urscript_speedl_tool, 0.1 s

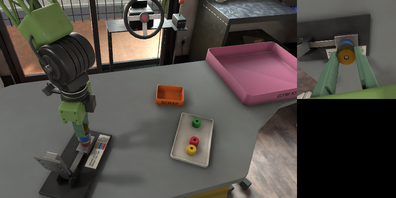R -161 521 426, 0 100 0, 7 0 100, 31. Base. Camera 613, 3 67 74, 100 -5 0

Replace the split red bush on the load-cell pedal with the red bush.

speedl(in_tool([0.000, 0.000, -0.005, 0.00, 0.00, -1.55]), a=5)
rq_move(255)
set_base([0.000, 0.000, 0.00])
